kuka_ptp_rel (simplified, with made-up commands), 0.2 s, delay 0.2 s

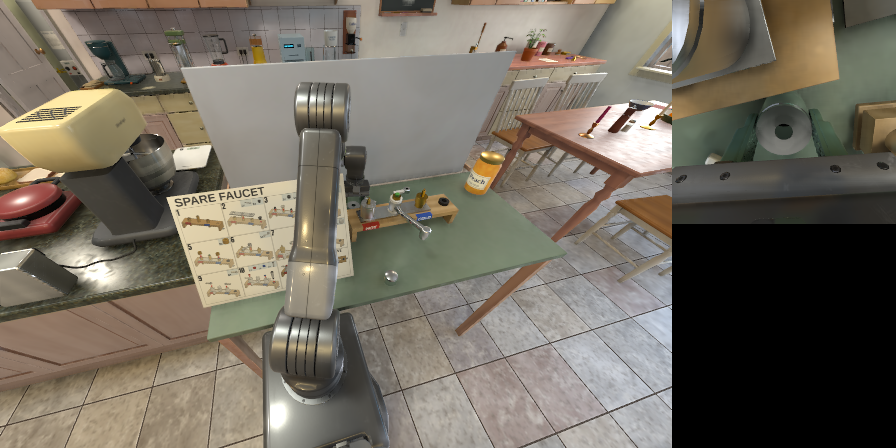R joints 20 52 72 -1 60 -10, 572 -256 40, -7 1 -100, 16 99 0, 52. Torso joints 540. Base. Head -14 46. Camera -89 -20 662, 68 -16 -72, -24 -97 0

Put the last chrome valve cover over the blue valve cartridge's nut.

PTP_REL {A1 0.97, A2 -1.67, A3 -2.02, A4 -0.01, A5 3.71, A6 -1.03}
GRIP(42.1)
